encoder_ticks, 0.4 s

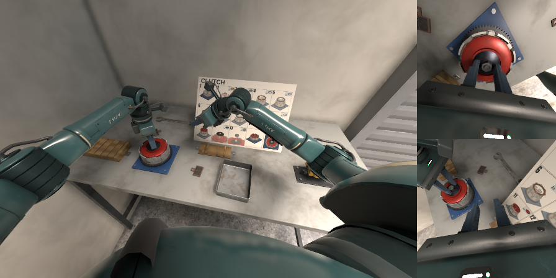R joints 43 39 -38 105 -125 63 3, 571 -139 175, 59 48 -65, 64 -77 1, 30. L joints 75 3 -71 45 -114 92 -40, 594 49 93, 0 0 -100, -98 -17 0, 30. Torso joints 452. Base. Head -19 44. Camera 107 -27 534, 68 -24 -69, -33 -94 0
2532,2497,1613,3241,628,2760,2079,30,2896,2081,1239,2565,754,3092,1589,30,452,0,0,2048,1829,2548

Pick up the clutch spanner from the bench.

2532,2497,1613,3241,628,2760,2079,30,2903,2082,1241,2571,758,3100,1593,30,452,0,0,2048,1830,2547
